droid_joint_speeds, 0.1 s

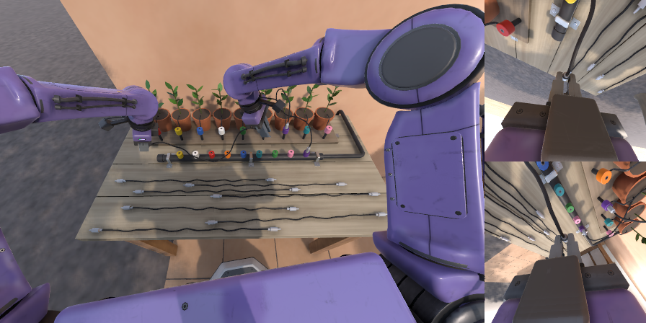R joints 135 3 32 84 -20 -90 12, 539 -156 220, 0 -40 -92, 87 -46 20, 12. L joints 134 15 22 89 -39 -71 -22, 578 280 172, 11 37 -92, -98 -12 -16, 12. Torso joints 772. Base. Camera 121 -11 657, 57 -9 -82, -15 -99 0

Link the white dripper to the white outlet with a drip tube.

[0.05, 0.00, 0.11, -0.33, 0.11, 0.24, 0.17, 1.00, 0.10, 0.27, 0.21, -0.01, 0.33, 0.13, -0.05, 1.00, 0.000, 0.000, 0.000, 0.00]
